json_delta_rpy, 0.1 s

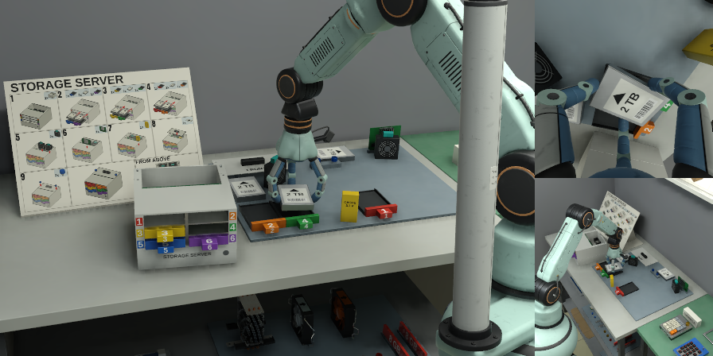R 518 67 53, 0 1 -100, -87 49 1, 77, tips 0 -47 146, 40 23 146, -40 22 146. Base. Camera -618 955 763, 74 -53 -43, -57 -82 2

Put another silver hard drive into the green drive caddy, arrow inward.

{"arm": {"position": {"x": 0.0, "y": 1.9, "z": -0.8}, "rotation": {"roll": 0.1, "pitch": -0.1, "yaw": 3.3}, "grip": 0.43}}
